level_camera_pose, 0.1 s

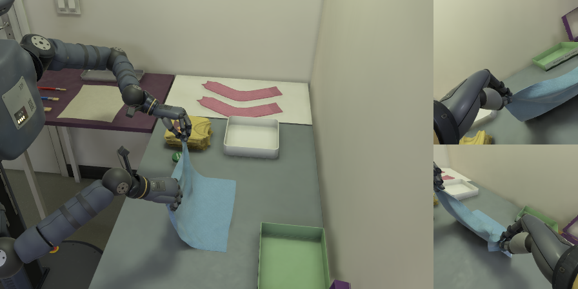R -130 879 899, 9 92 39, 97 -16 15, 0, tips 14 37 126, 22 51 126, 4 52 128, -13 47 122, -28 49 109. L -103 847 1154, 42 88 -22, -89 45 10, 0, tips 15 -39 125, 22 -50 126, 4 -49 126, -13 -47 122, -28 -49 110. Base. Camera 1042, 1 60 80, 100 -1 0
R468720475509592539597484515000t500500500i500500500m500500500r500500500l500500500 L474712539542588478411545510000t500500500i500500500m500500500r500500500l500500500 B500500500

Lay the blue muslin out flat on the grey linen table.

R463724475505593537597487520000t503528489i497487494m501489494 L469717539545587478413548510000t502479492i498512495m501506497l500499500
